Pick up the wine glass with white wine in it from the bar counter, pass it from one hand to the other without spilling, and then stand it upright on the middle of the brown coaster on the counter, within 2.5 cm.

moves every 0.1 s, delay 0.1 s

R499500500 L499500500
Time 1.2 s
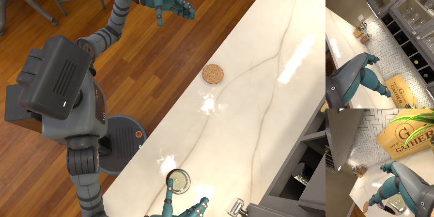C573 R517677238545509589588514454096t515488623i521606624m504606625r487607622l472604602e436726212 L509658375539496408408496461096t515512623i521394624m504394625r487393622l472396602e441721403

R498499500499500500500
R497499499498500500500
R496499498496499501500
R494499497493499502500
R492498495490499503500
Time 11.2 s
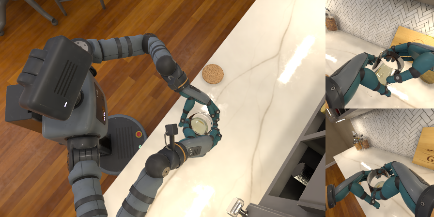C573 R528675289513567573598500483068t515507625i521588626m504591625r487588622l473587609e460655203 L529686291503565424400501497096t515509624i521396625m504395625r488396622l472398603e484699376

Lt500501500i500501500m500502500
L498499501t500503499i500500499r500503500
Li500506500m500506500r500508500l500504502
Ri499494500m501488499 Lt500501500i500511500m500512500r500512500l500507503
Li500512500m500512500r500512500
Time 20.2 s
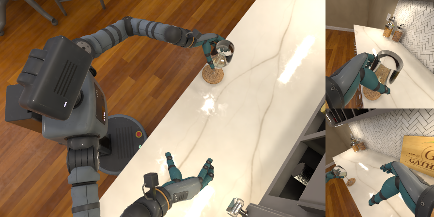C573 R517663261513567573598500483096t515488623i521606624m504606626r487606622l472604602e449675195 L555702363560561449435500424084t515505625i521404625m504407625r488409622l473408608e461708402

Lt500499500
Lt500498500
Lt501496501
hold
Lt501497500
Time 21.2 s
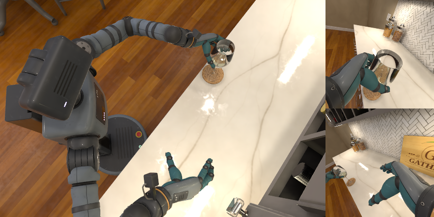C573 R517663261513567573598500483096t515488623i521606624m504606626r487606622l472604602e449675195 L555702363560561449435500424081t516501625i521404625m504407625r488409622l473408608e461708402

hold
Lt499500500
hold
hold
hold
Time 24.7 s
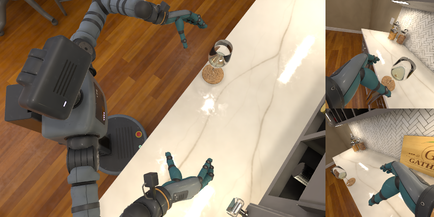C573 R517663261513567573598500483096t515488623i521606624m504606626r487606622l472604602e449675195 L529691380560561448435500424096t515512623i521394624m504394625r487393622l472395602e435695418

hold
hold
hold
hold
hold
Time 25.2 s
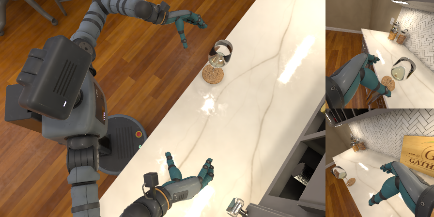C573 R517663261513567573598500483096t515488623i521606624m504606626r487606622l472604602e449675195 L529691380560561448435500424096t515512623i521394624m504394625r487393622l472395602e435695418

hold
hold
hold
hold
hold
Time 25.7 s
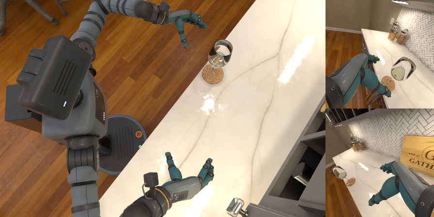C573 R517663261513567573598500483096t515488623i521606624m504606626r487606622l472604602e449675195 L529691380560561448435500424096t515512623i521394624m504394625r487393622l472395602e435695418

done
